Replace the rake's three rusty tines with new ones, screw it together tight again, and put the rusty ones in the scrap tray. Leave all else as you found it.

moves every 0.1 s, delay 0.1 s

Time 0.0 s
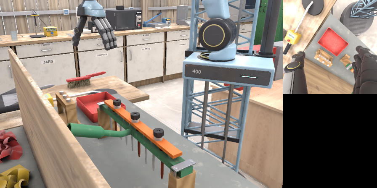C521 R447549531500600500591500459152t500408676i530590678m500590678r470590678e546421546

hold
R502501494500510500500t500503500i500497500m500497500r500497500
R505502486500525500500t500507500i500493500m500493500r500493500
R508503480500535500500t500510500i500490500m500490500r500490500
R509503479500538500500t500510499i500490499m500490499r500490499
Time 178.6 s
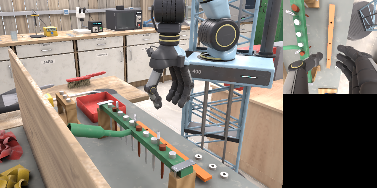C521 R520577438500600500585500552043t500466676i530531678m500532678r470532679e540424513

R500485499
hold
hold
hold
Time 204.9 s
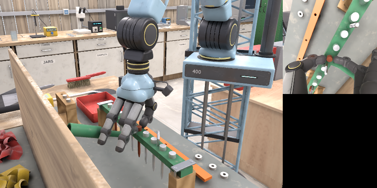C521 R497594419500600500443499418018t500478658i530625657m500519660r470625657e543435476

Rt500498500m500499500
Rt500500499i500498502m500497498r500498501
Rt500502498i500493506m500495497r500493506
R500499500t500504497i500493506m500493496r500493506
R500491500t500504498i500492506m500494497r500492506
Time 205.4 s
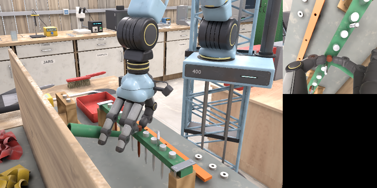C521 R497594419500600500443499418015t500478658i530623659m500516660r470622659e543435476

R500480500t500505498i500492506m500493497r500492506
R500468501i500492506r500492506
R500459501i500492505r500492505
R500454500i500492505r500492505
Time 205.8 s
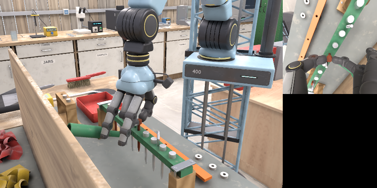C521 R497587419500600499443499418013t500479657i530613666m500516659r470612667e546432480

R500454500i500492505r500492505
R500455500i500492505r500492505
R499456502500500500500i500492504r500491504
R495462517499502499500
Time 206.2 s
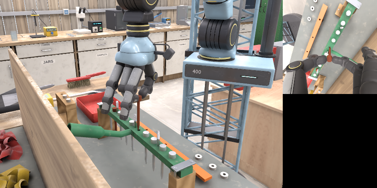C521 R497568419499600499443499418013t500479657i530603673m500516659r470603673e553425490

R489471534498504498500
R483482547496506497500i500496501r500498501
R481489551495507496500
R481494553494508495500
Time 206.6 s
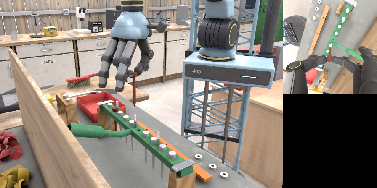C521 R493555431501600496439497421013t500479657i530596675m500516659r470596675e558420503

R481496553494508495500
R481497554494507495500
R481498554494506494500
R481499554493504494500
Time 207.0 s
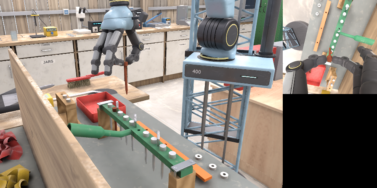C521 R485553453507599486430495428013t500479657i530594676m500516659r470595676e561418514

R481499554493504494500
R481499554493504494500
R481500554493504494500
R480503554492504495500
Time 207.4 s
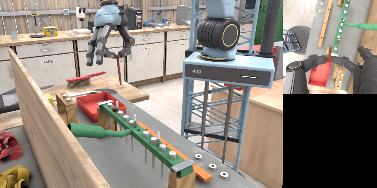C521 R478552475514596474426493434013t500479657i530594676m500516659r470595676e558418519

R481505554492504495500
R481507553492504495500
R481510553493504494500
R481513553493504495500
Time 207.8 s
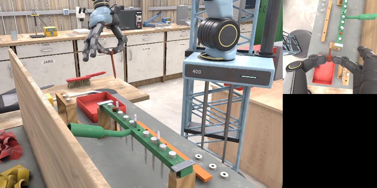C521 R470554497519590462421491439013t500479657i530594676m500516659r470595676e548420522

R483517552492505495500
R484522549492505495500
R484528546492504495500
R485535542492504495500
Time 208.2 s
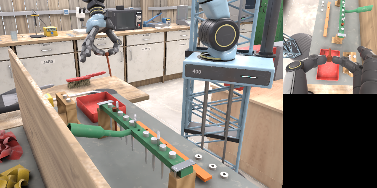C521 R462560519523584450417490445013t500479657i530594676m500516659r470595676e530427527

R487541537492504495500
R490546530492504495500
R492550523493504495500
R495551515495503496500
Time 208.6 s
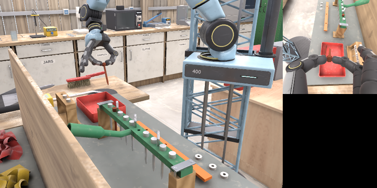C521 R457577534526575439413491451013t500479657i530594676m500516659r470595676e507440536

R497550508497502498500
R499544503
R500537501
R501529500
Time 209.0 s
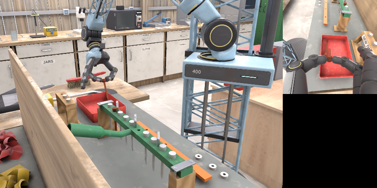C521 R455597538528570434411492454013t500479657i530594676m500516659r470595676e491455543

R501522500
R500512500
R500504500
hold
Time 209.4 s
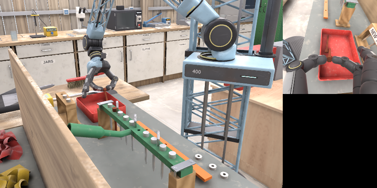C521 R455607539527570434411492454013t500479657i530594676m500516659r470595676e486461545

hold
Rm500495498
R500500500t500501499m500498499
Rt500499500m500501500
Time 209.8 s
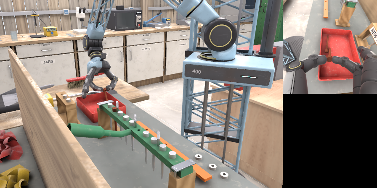C521 R455607538527570434411491454013t500479657i530594676m500516660r470595676e486461545

hold
Rt500499500
Rt500499500m500501500
Rt500497500i500504498m500503500r500504498
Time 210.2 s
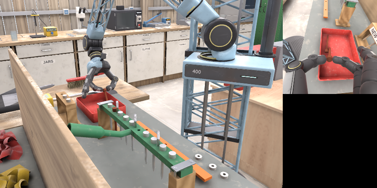C521 R455607538527570434411491454016t500478658i530594676m500517660r470595676e486461545

Rt500495500i500507497m500506500r500507497
Rt500497500i500515492m500505500r500517490
Ri500521488r500519488
R500499500i500519488r500519488
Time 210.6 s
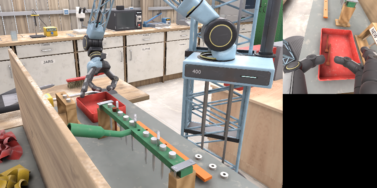C521 R455607538527570434411491454025t500474657i530605671m500522660r470606670e486461545

R500491500501500501500i500514490r500513491
R500481499503500502500i500508494r500508494e513483489
R501474498509500506500
R500471496515500509500i500502498r500502498
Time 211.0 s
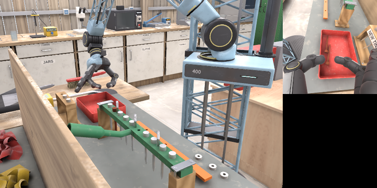C521 R455602538525573437412491454026t500474657i530624658m500523660r470623658e489458543

R499470494518500511500
R495471490520499511500i500503497
R490472484521499510500e549464468
R486473480522499510500e548468477
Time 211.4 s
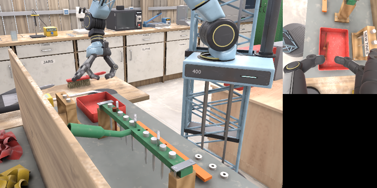C521 R454591536513590458413490451026t500474657i530622659m500523660r470624657e506441530

R479476473518499507500e534479481
R470481466513499504500
R464489460511499502500
R463495457510500502500
